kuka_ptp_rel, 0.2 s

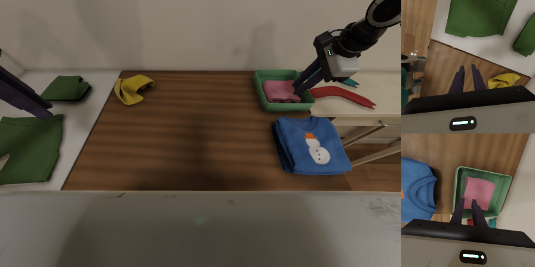R joints 97 63 -90 98 84 -82 -54, 537 -353 98, 29 0 -96, 96 0 29, 22. L joints 91 79 -64 114 100 -113 -23, 363 391 174, 4 0 -100, 87 50 3, 22. Torso joints 270. Base. Head 0 58. Camera 139 0 424, 53 0 -85, 0 -100 0

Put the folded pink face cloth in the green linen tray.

R: PTP_REL {A1 1.68, A2 -2.74, A3 0.86, A4 -4.49, A5 3.40, A6 -5.39, A7 -2.10}
